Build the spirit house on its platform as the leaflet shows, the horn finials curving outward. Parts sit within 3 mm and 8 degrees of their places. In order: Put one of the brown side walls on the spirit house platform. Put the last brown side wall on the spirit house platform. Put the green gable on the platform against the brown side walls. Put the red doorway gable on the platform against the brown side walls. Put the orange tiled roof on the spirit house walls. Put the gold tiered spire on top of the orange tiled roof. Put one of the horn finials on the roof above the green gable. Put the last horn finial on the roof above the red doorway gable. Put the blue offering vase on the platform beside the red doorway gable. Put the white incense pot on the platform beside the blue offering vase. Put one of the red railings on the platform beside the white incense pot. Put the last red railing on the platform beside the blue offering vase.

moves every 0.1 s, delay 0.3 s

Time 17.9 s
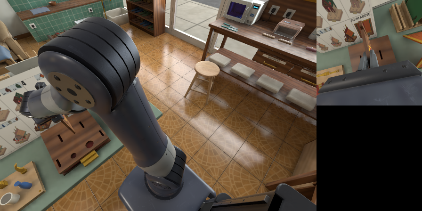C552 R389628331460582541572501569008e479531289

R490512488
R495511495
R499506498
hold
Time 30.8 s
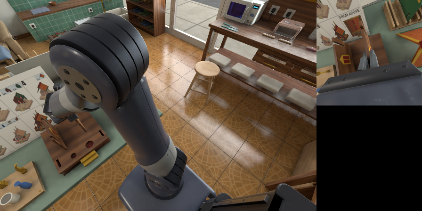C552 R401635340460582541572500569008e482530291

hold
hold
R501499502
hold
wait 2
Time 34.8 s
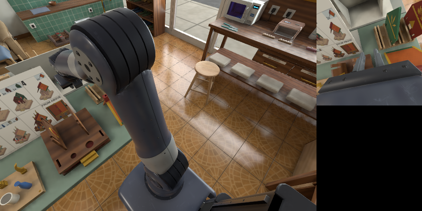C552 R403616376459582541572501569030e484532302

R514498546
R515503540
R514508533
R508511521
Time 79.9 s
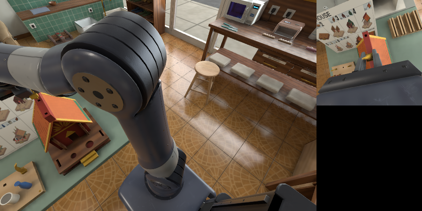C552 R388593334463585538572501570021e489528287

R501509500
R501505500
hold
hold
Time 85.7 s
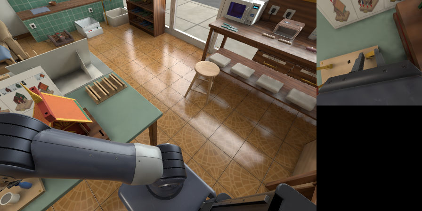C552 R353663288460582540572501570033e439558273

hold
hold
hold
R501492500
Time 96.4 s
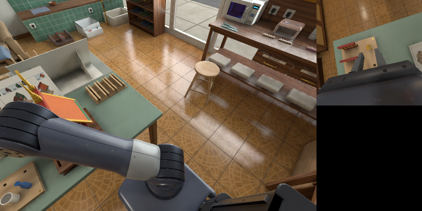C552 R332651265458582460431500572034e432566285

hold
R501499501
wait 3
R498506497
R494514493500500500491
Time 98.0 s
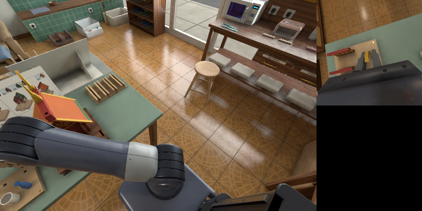C552 R326662260458581460431499572019e426576283

hold
hold
hold
hold
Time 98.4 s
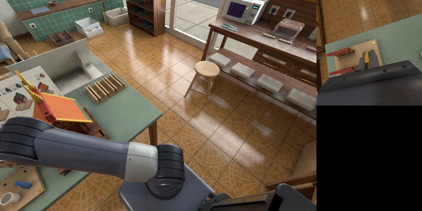C552 R326662260458581460431500572008e426576283

R501492500
R501484500
R502478501
R501476501
R501479500
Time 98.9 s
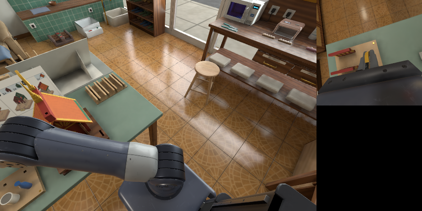C552 R326659260458581460431500572008e427575283

R501485500
R501492500
hold
hold
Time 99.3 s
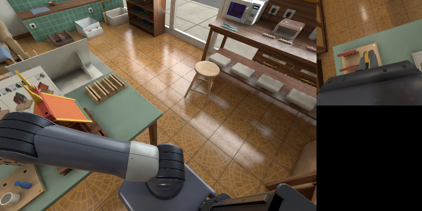C552 R326651260458581460431500572008e429571283

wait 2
R503492501500503500500
R506485504500507500500
R512476508500511500500
R517471513500514500500
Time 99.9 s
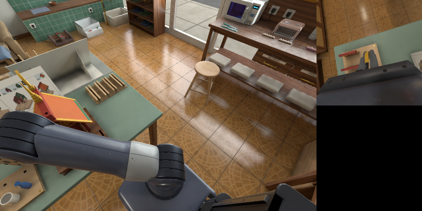C552 R326650260458581460431500573008e430570283

R524467518500516500500
R529466521500517500500
R532465523500518500500
R534466524500518499500
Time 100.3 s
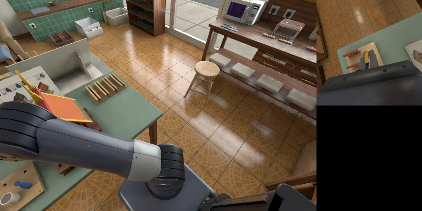C552 R331640265451581468446500584008e440556283

R536467526500518499500
R537468527500519499500
R536469527501518500500
R537468527501518500500
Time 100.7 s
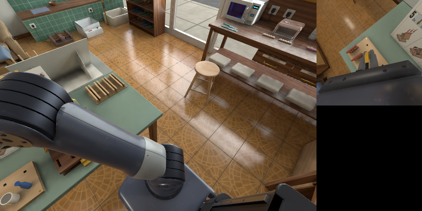C552 R345625275444581482470501595008e458541283

R538469528500518499500
R538471528500518499500
R538472528500519499500
R539472528500519500500
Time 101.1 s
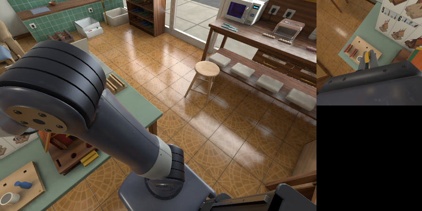C552 R361611287441581498497501600008e476532283

R538473528501518500500
R538474528501518499500
R537477527500519499500
R536479526500519499500
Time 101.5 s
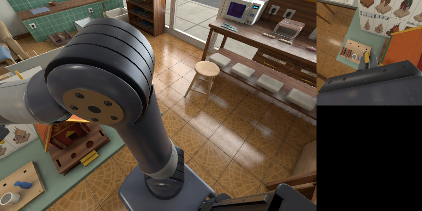C552 R378599299443581513525501597008e494527282

R534483524500519499500
R531487522500518500500
R525493518500516500500
R519498513500514499500
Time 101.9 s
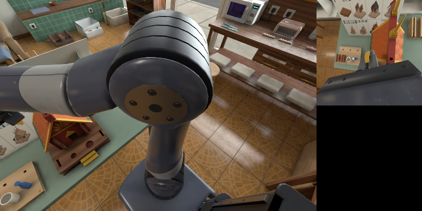C552 R394590310450582528550501586008e506526281

R511503508501510499500
R506506504501507500500
R502504501500504500500
hold
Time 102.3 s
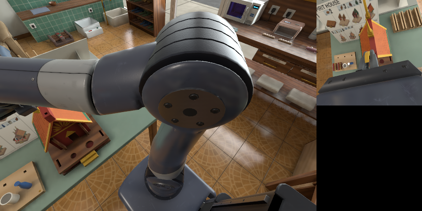C552 R403588317458582539569501573008e510526280

R501500501
R501500501
hold
hold
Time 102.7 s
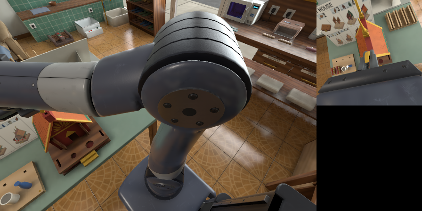C552 R404589317460582541572501569008e510526280

R500500500
hold
R500500501
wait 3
R501503500
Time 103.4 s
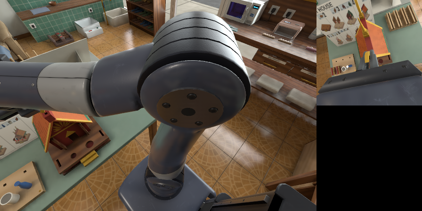C552 R404590317460582541572501569008e509526280

R501507501
R501508501
R500508501
R500508500
R501508500
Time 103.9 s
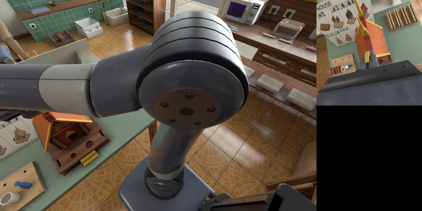C552 R404592318460582541572501569008e509526280

R501505500
hold
hold
R501501500499500500514
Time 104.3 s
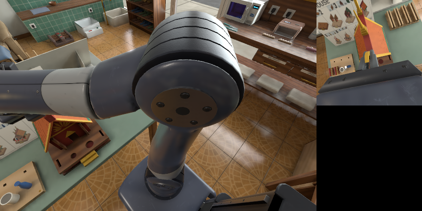C552 R404595318460582541572501569008e508526281

hold
hold
hold
hold
hold
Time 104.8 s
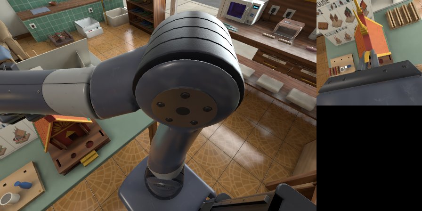C552 R404595317460582541572502569021e508526281

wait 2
R503492498
R505483495
R508477491
R510479487500500500505
R509498478
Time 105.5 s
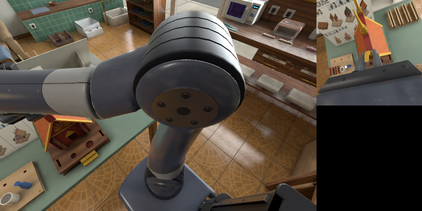C552 R405593317460582540572502569022e510526280

R505521470500500500504
R499535466500498499500
R493538467500497499500
R488538469499496500500
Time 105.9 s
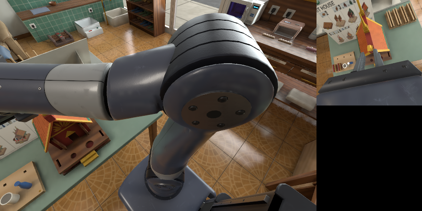C552 R408588311459582540572502569027e514527280

R485538470499494500500
R482538471499493499500
R479537472499493499507
R476537474499493499500
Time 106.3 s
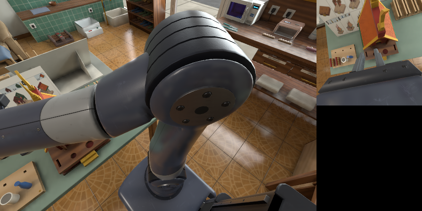C552 R404606294458582539569501573030e505526280

R475536476499493500500
R473536477498492500500
R471536478498492499500
R469535481499492499500
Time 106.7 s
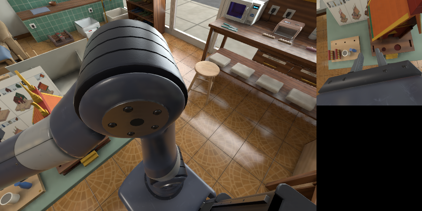C552 R395623282456583534561500579037e487529277

R469534483499493500500
R472531487499493500500
R478526491499494500500
R484520496500495500500
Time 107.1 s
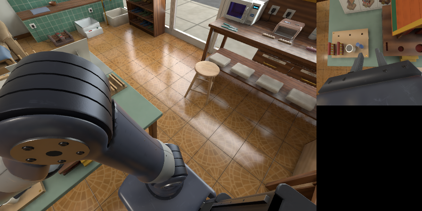C552 R381639273454584527552500586037e468536272

R490514499500497500500
R496506501
hold
hold
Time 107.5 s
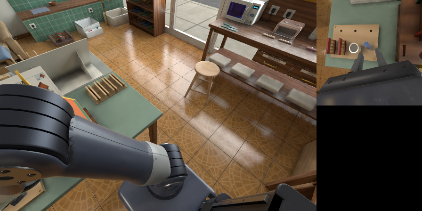C552 R372650269453585523545500589037e458541270

hold
R501500500
R500501500
R496507503
R492514505
R490519506
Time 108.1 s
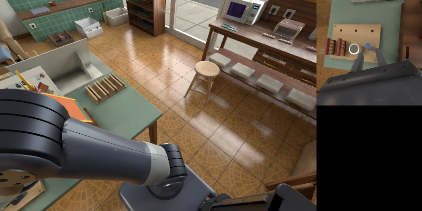C552 R372651269452585523544501590037e458542270

R490520506
R491517505
R493512504
R497506503
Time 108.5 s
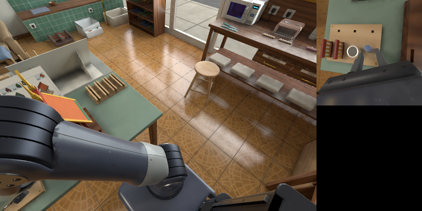C552 R368658271453585523544501590037e451547270

hold
hold
R501499500500499500463
hold
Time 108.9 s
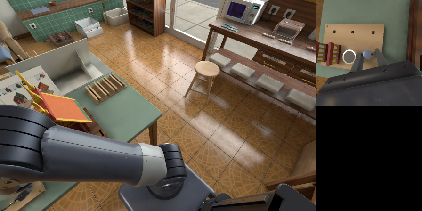C552 R365662273452585523544501590037e448549270

hold
hold
hold
hold
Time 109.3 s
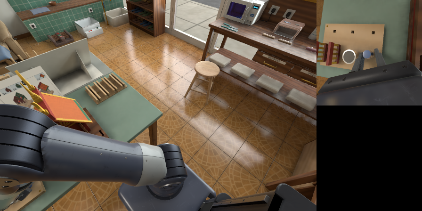C552 R365662273452585523544501590029e448549270

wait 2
R501493500
R501485500
R501478500
R500475500
R501480501
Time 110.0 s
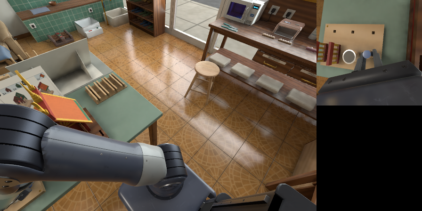C552 R365661273452585523544501590023e450548270

R501486501
R501492501
R501497500
hold
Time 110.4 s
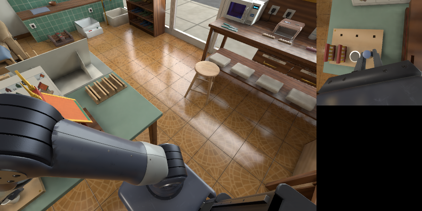C552 R365652272452585522544501590023e453545271

hold
R508495502
R516491505500501500500
R527490510500502500500
R536491514500504500500
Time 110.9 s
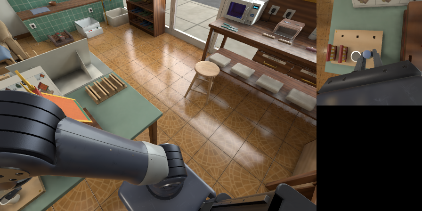C552 R366650273452585523544501590023e456543271

R542492519500506500500
R546493523500508500500
R546495527500510500500
R543497529500511499500
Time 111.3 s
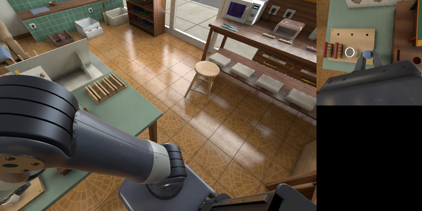C552 R378646277453585524547501588023e466536274

R538500533500513499500
R530504535500513500500
R519511531500512500500
R509515523500509500500
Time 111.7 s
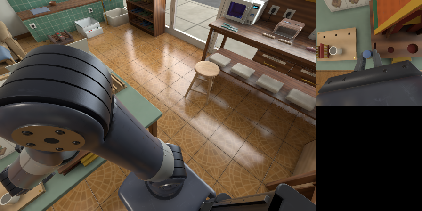C552 R397645289458585531560501580023e478531278

R502516514
R500514507
R500508502
hold
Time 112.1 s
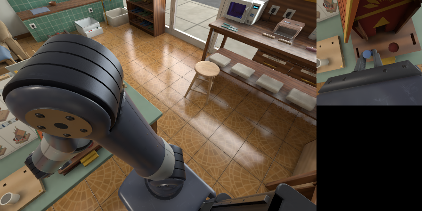C552 R404650301463585537572501570023e475532281

R501499500500501500500
hold
hold
R501503501
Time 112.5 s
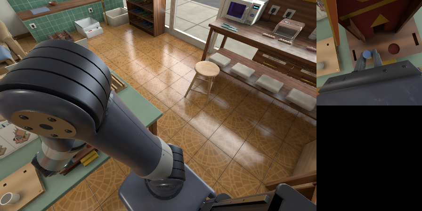C552 R404653302463585537572501569023e472533281

R501507501
R501509501
R501509500
R501509500
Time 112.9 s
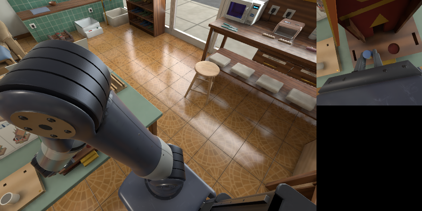C552 R404654302463585537572501569023e472533281

R501508500
R501505501
hold
hold
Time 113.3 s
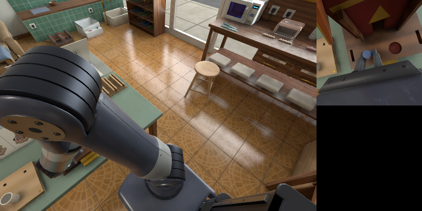C552 R404659302463585537572501569023e467536281

R501501501500500500515
hold
hold
hold
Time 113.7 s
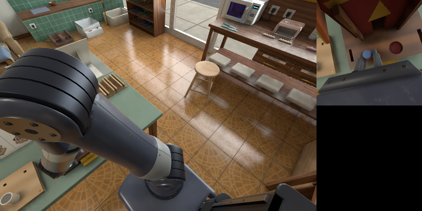C552 R404659302463585537572501569023e467536281

hold
hold
R503491498
R505482495
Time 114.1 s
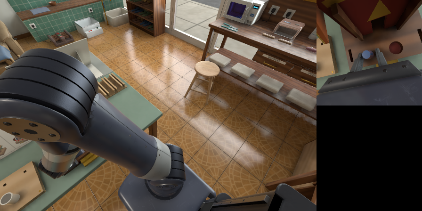C552 R404660302463585537572501569038e467536281

R507474493
R506469489500500500507
R497470480
R485474471500500500512
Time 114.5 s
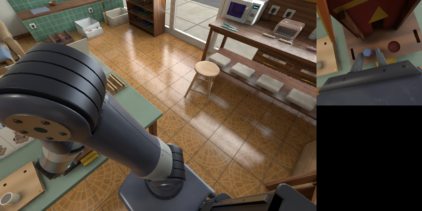C552 R406653300463585537572501569038e474533280

R474482466
R468489464500500500507
R465495464
R463498464500499500505
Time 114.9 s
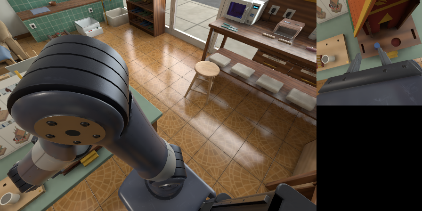C552 R400641289463585538572501569052e479531276

R463501466
R464503467
R464506468
R463509469
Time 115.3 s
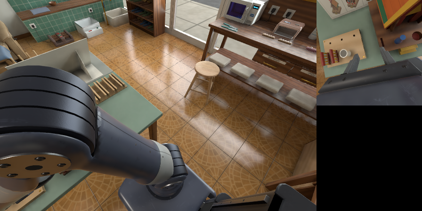C552 R384641272463585538572500569064e467536269

R467513476
R472515482
R482515491
R490513498
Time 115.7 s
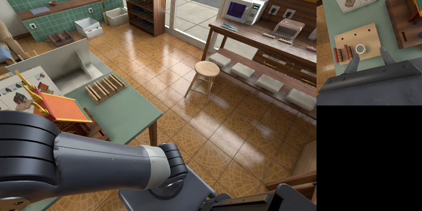C552 R368645259464585538572500570064e454546261

hold
R500501501
hold
hold
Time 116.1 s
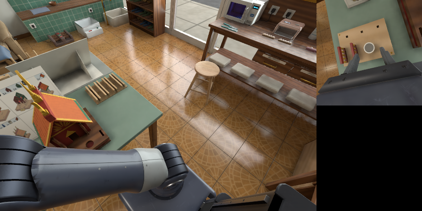C552 R362650257463585537572500570064e448551259

R498507504
R494515508500501500492
R492520510
R492520509500500500493
R493517508
